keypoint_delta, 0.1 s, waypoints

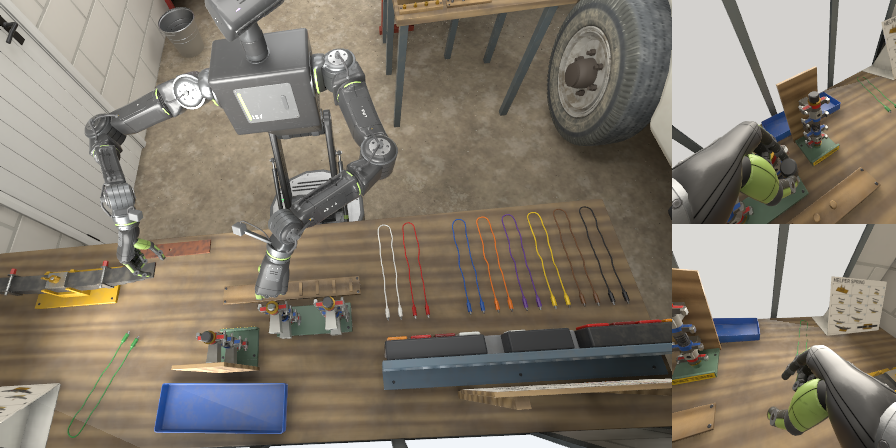R -643 959 320, 37 90 -24, -53 -1 -85, 27, tips 15 17 124, 15 76 125, 6 44 74, -10 40 66, -21 39 60. L -292 910 233, -38 93 4, 12 1 99, 12, tips 15 -27 124, 15 -64 125, 6 -45 63, -10 -42 56, -22 -41 51. Base. Camera 1167, -10 91 41, 99 11 0

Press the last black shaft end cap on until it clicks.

R500500500502500503498500496t500500500i501500500m500500501r500500500l501500500 L549483468500500488503500512t501489497i502511497m500500500r500498499l500500500 B500499500
